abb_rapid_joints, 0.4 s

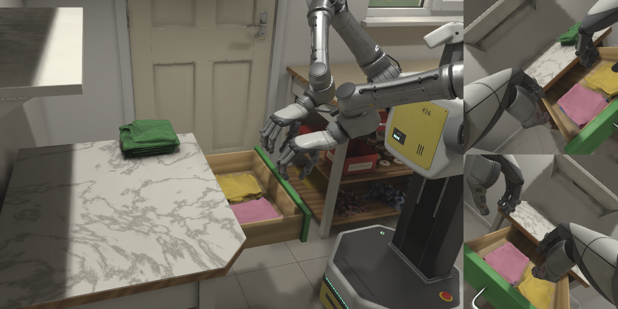R joints 136 44 -122 115 -121 44 -72, 605 -37 878, 28 5 -96, 94 17 28, 33, tips 15 26 134, 25 75 136, 7 75 135, -11 76 131. L joints 129 61 -121 111 -109 36 -103, 630 122 888, 20 -6 -98, -95 24 -21, 33, tips 15 -26 134, 25 -75 135, 6 -76 135, -11 -76 131. Torso joints 477. Base. Camera 1121 942 1457, -31 -82 -49, -94 33 5
T_ROB_R: MoveAbsJ [135.5,44.1,-121.8,115.0,-120.6,44.4,-72.2], vmax, fine, tool0;
T_ROB_R: g_MoveTo 33.2;
T_ROB_R: Set_thumb [14.5,26.0,134.2];
T_ROB_R: Set_index [25.0,75.3,135.7];
T_ROB_R: Set_middle [6.5,75.5,135.2];
T_ROB_R: Set_ring [-11.4,75.9,131.3];
T_ROB_L: MoveAbsJ [129.4,60.7,-121.4,110.7,-109.2,36.1,-102.7], vmax, fine, tool0;
T_ROB_L: g_MoveTo 33.3;
T_ROB_L: Set_thumb [14.6,-26.0,133.9];
T_ROB_L: Set_index [25.0,-75.3,135.0];
T_ROB_L: Set_middle [6.4,-75.7,135.2];
T_ROB_L: Set_ring [-11.4,-76.2,131.2];
Set_torso [477.3];
Set_base [0.0,0.0,0.0];

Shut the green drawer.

T_ROB_R: MoveAbsJ [132.7,39.1,-117.2,130.1,-135.0,68.0,-48.0], vmax, fine, tool0;
T_ROB_R: g_MoveTo 32.8;
T_ROB_R: Set_thumb [15.0,25.9,134.2];
T_ROB_R: Set_middle [6.5,75.0,135.2];
T_ROB_L: MoveAbsJ [129.3,60.7,-121.4,110.7,-109.5,36.2,-102.4], vmax, fine, tool0;
T_ROB_L: g_MoveTo 33.5;
T_ROB_L: Set_thumb [14.0,-25.9,133.8];
Set_torso [478.2];
Set_base [-0.1,0.0,0.0];
